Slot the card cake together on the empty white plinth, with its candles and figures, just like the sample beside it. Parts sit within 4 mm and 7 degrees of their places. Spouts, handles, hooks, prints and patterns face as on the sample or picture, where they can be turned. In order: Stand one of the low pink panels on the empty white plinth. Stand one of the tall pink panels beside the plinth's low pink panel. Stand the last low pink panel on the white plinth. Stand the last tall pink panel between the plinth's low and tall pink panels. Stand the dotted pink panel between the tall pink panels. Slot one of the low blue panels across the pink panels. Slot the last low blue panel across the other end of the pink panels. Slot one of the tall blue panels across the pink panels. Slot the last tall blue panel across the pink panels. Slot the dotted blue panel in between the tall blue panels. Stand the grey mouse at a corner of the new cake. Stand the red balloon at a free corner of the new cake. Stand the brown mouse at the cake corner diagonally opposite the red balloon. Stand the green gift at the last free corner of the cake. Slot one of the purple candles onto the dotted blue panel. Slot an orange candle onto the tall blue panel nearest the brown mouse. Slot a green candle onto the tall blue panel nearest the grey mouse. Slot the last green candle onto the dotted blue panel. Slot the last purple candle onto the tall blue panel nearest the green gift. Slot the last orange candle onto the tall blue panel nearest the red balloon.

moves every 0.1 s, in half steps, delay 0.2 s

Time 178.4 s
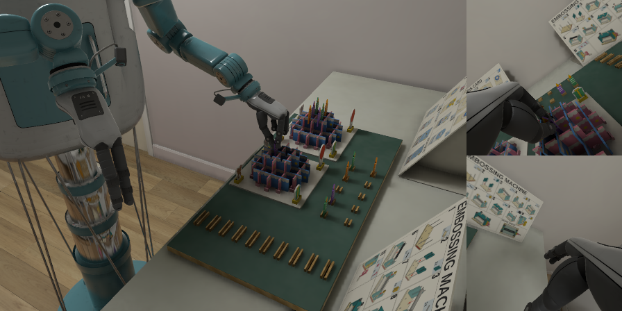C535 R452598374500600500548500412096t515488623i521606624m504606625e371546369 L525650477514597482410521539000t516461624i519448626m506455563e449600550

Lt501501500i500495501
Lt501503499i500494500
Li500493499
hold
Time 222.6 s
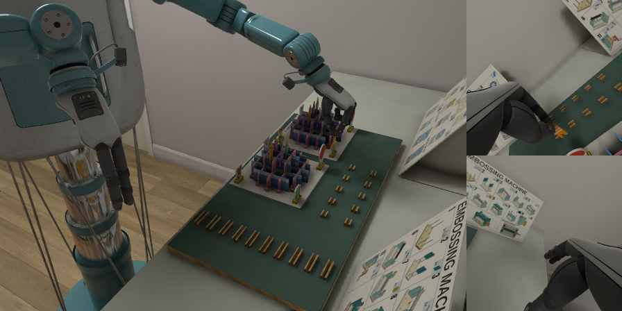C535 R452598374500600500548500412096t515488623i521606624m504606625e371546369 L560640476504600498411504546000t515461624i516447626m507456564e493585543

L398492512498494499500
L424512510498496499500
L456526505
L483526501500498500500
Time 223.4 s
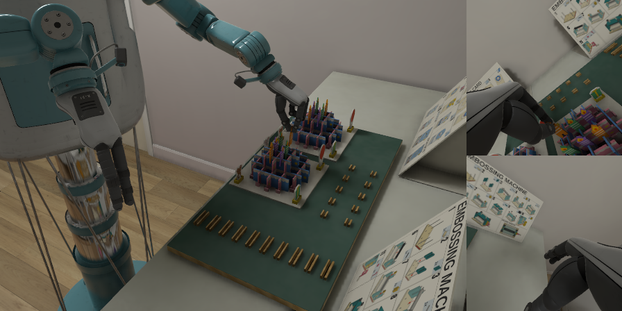C535 R452598374500600500548500412096t515488623i521606624m504606625e371546369 L535640479506600497409507541000t515461624i516447626m507455563e471592553

L502504501499502497500t501491497i502510496
L501508503494506494500
L499512502492506491500
L499512502495504494500t501490497
L500512500
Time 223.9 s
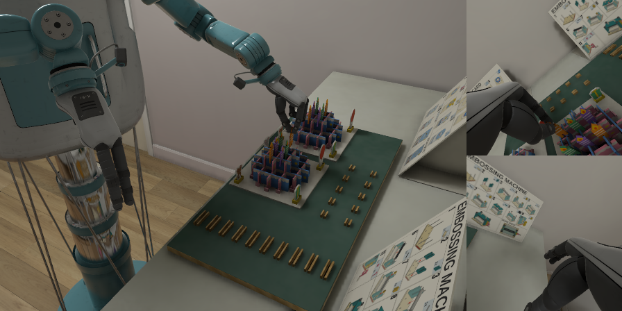C535 R452598374500600500548500412096t515488623i521606624m504606625e371546369 L535641479509599494410510543000t515461624i517448625m507455563e469592553

L500512500
L500512500e500500500
L500514500
L500514500
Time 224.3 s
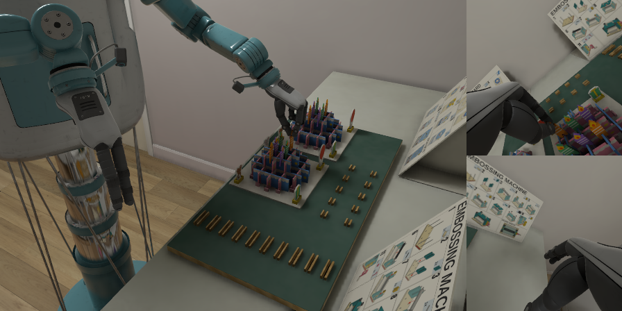C535 R452598374500600500548500412096t515488623i521606624m504606625e371546369 L535644479510599493411512544000t515460624i517448625m507455563e467593553

L500514500
L500516500
L499516502
L499516502
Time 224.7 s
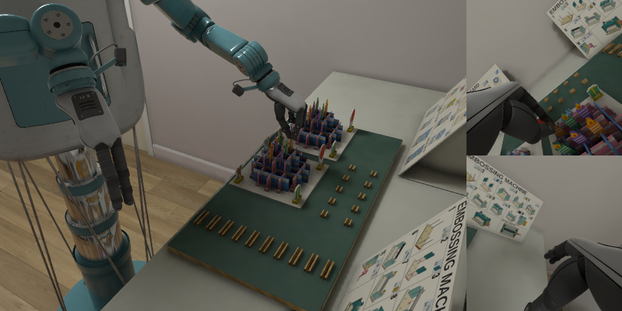C535 R452598374500600500548500412096t515488623i521606624m504606625e371546369 L535646479510599493411512544000t515460624i517448625m507455563e467593553

L500516500
L500514500
L499508502
L499502502
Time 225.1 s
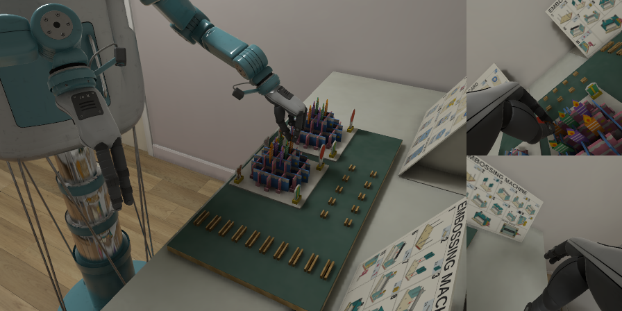C535 R452598374500600500548500412096t515488623i521606624m504606625e371546369 L535648479511599493411513544000t515460624i517448625m507455563e467594552

hold
hold
L500504500500498500500t503491497
L497504501499494497500
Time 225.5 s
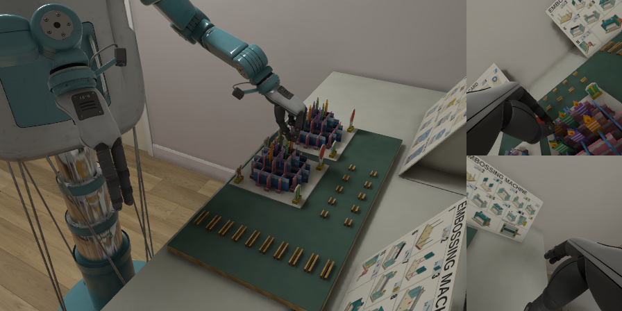C535 R452598374500600500548500412096t515488623i521606624m504606625e371546369 L535647479510599493411512544000t515460624i517447625m507455563e467594552

L497504501497490495500
L497504501
hold
L500504500500498500500
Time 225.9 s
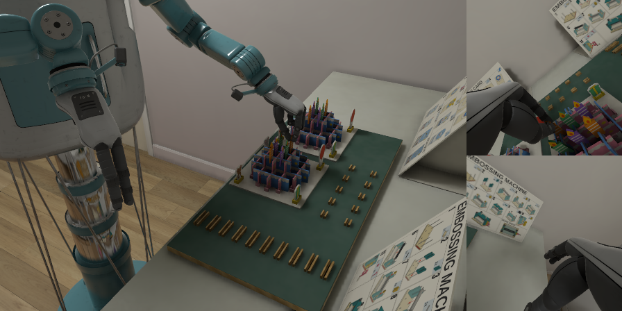C535 R452598374500600500548500412096t515488623i521606624m504606625e371546369 L535647479513599492410515540000t515460624i517447626m507455563e464596551

hold
hold
L500500500
hold
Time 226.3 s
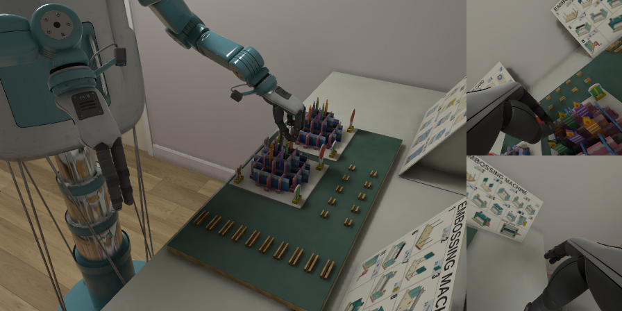C535 R452598374500600500548500412096t515488623i521606624m504606625e371546369 L535647479514599492409516539000t515460624i517447626m507455563e463597551

hold
hold
L500500500
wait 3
Lt502494498i501507497
Lt500498499i500502499
Lt500501500i500499500
Lt500501500i500499500
Lt500502500i500498500
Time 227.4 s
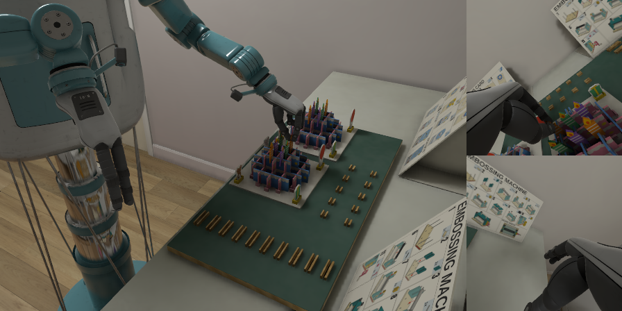C535 R452598374500600500548500412096t515488623i521606624m504606625e371546369 L535647479513599492409515539000t515460624i517447625m507455563e463597551

Lt501503500i500498500
Li500498500
Lt500501500i499497500m500500501
L500498500m500500502
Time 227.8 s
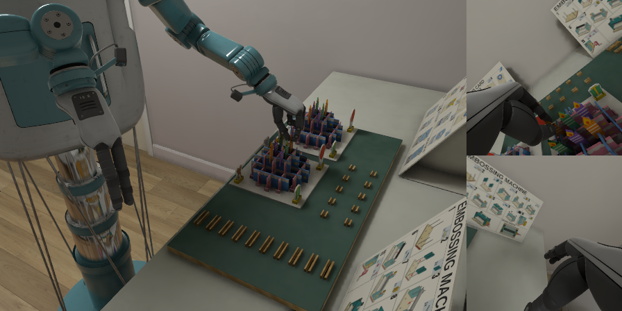C535 R452598374500600500548500412096t515488623i521606624m504606625e371546369 L535647479513599492409515539000t515463624i517444626m507455563e463597551

L500490500
L499478502i500499500m500500502
L499468502500502500500m500499504
L498462508502508501500t500501501m500501506
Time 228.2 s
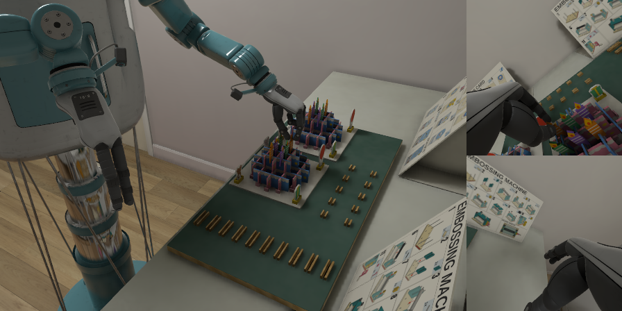C535 R452598374500600500548500412096t515488623i521606624m504606625e371546369 L535647479513599492409515539000t515464624i516442625m507455564e463597551

L495468528505522504500m500500504
L494476546506538506500e518410558
L491480562508548509500m500500502e516396557
L490482566510554509500e510400547
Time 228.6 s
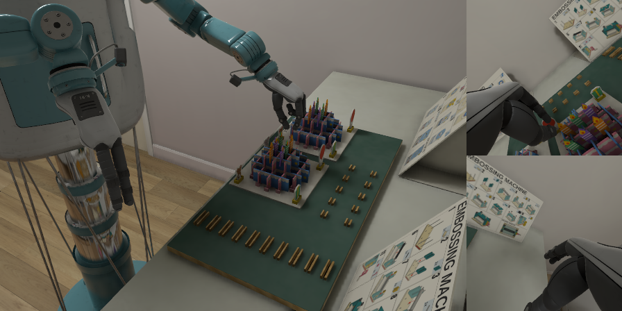C535 R452598374500600500548500412096t515488623i521606624m504606625e371546369 L534639483511599493414513549001t515465625i516442625m507456570e466590556

L490484566512554510500e499434529
L491486562510552509500m499500502e488474513
L491494548506542508500e484504503
L492500531503530505500m500500502e488514498
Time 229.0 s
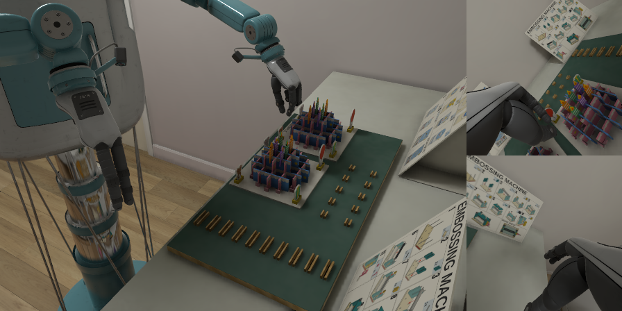C535 R452598374500600500548500412096t515488623i521606624m504606625e371546369 L532636496503600498437503577001t515465625i516442625m507456571e467572565

L495502515
hold
Lm500501501
hold
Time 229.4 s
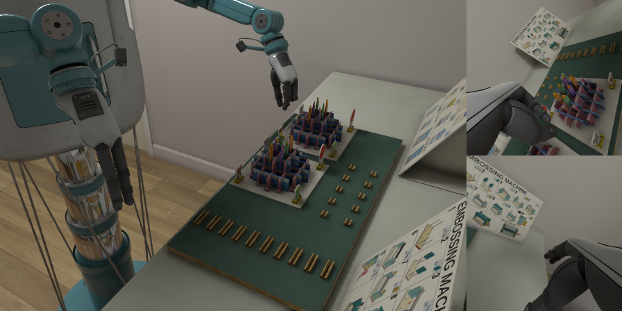C535 R452598374500600500548500412096t515488623i521606624m504606625e371546369 L531635502500600500451500587001t515465625i516442625m506456573e465573566

hold
hold
hold
hold
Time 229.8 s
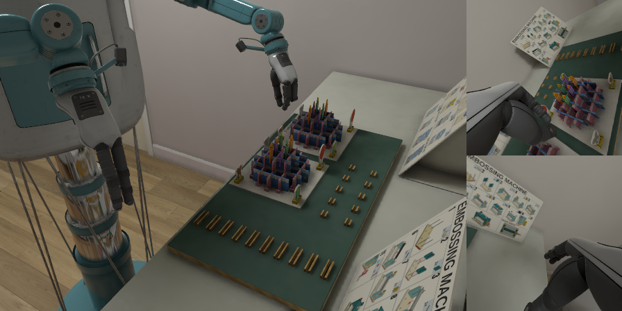C535 R452598374500600500548500412096t515488623i521606624m504606625e371546369 L531635502500600500451500587001t515465625i516442625m506457574e465573566

hold
hold
hold
hold
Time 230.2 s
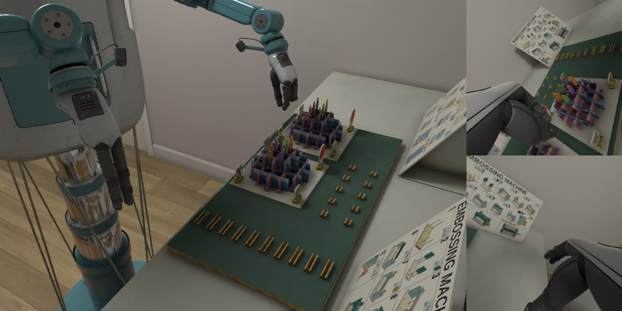C535 R452598374500600500548500412096t515488623i521606624m504606625e371546369 L531635502500600500451500587001t515465625i516442625m506457574e465573566

done
